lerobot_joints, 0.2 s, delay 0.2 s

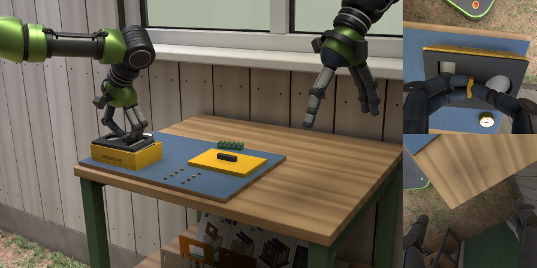R joints -3 50 26 2 -115 3, 644 -187 989, 0 0 -100, 100 0 0, 126, tips 0 -75 146, 12 74 147, -12 74 147. L joints -3 -6 88 -34 -100 -60, 395 262 863, 5 -1 -100, -44 90 -3, 3, tips 0 10 128, 12 -10 130, -12 -10 130. Torso joints 807. Base. Camera 9 -823 1237, 46 84 -31, 87 -49 -4
{"right_j1.pos": -3.0, "right_j2.pos": 49.9, "right_j3.pos": 25.6, "right_j4.pos": 2.2, "right_j5.pos": -115.4, "right_j6.pos": 3.2, "right_grip.pos": 100, "right_thumb_x.pos": 0.0, "right_thumb_y.pos": -74.8, "right_thumb_z.pos": 145.6, "right_index_x.pos": 11.5, "right_index_y.pos": 73.6, "right_index_z.pos": 146.7, "right_middle_x.pos": -11.5, "right_middle_y.pos": 73.6, "right_middle_z.pos": 146.7, "left_j1.pos": -3.5, "left_j2.pos": -6.1, "left_j3.pos": 88.5, "left_j4.pos": -34.0, "left_j5.pos": -99.7, "left_j6.pos": -59.8, "left_grip.pos": 2, "left_thumb_x.pos": 0.0, "left_thumb_y.pos": 10.0, "left_thumb_z.pos": 127.8, "left_index_x.pos": 11.5, "left_index_y.pos": -9.8, "left_index_z.pos": 130.0, "left_middle_x.pos": -11.5, "left_middle_y.pos": -9.9, "left_middle_z.pos": 129.9, "t1.pos": 807.2, "forward.pos": 0.0, "left.pos": 0.0, "turn_left.pos": 0.0}

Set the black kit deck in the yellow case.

{"right_j1.pos": -3.0, "right_j2.pos": 49.8, "right_j3.pos": 25.8, "right_j4.pos": 2.2, "right_j5.pos": -115.5, "right_j6.pos": 3.3, "right_grip.pos": 100, "right_thumb_x.pos": 0.0, "right_thumb_y.pos": -74.8, "right_thumb_z.pos": 145.6, "right_index_x.pos": 11.5, "right_index_y.pos": 73.6, "right_index_z.pos": 146.8, "right_middle_x.pos": -11.5, "right_middle_y.pos": 73.6, "right_middle_z.pos": 146.8, "left_j1.pos": -3.7, "left_j2.pos": -3.6, "left_j3.pos": 83.2, "left_j4.pos": -34.3, "left_j5.pos": -100.0, "left_j6.pos": -59.7, "left_grip.pos": 0, "left_thumb_x.pos": 0.0, "left_thumb_y.pos": 2.8, "left_thumb_z.pos": 123.2, "left_index_x.pos": 11.5, "left_index_y.pos": -3.6, "left_index_z.pos": 126.9, "left_middle_x.pos": -11.5, "left_middle_y.pos": -3.0, "left_middle_z.pos": 126.1, "t1.pos": 807.2, "forward.pos": 0.0, "left.pos": 0.1, "turn_left.pos": 0.0}
